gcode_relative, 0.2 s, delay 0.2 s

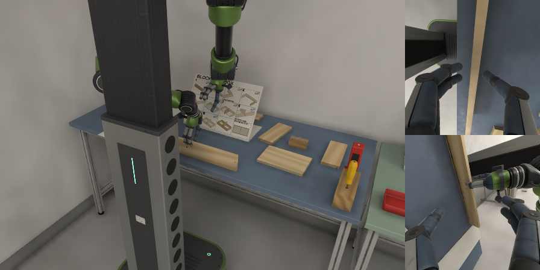R 435 24 223, -77 8 -63, -62 10 78, 105, tips 0 -62 146, 12 60 147, -12 60 147. L 268 23 94, -9 6 -99, 100 -3 -9, 36, tips 0 27 146, 12 -26 146, -12 -26 146. Base. Camera -880 -673 905, 76 42 -50, 48 -88 -1

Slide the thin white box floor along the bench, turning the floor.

T1 G91 G1 X0.0 Y0.0 Z0.0 A0.0 B0.0 C0.0 S105.3
T2 G91 G1 X0.2 Y0.9 Z6.5 A0.0 B0.0 C0.0 S36.6
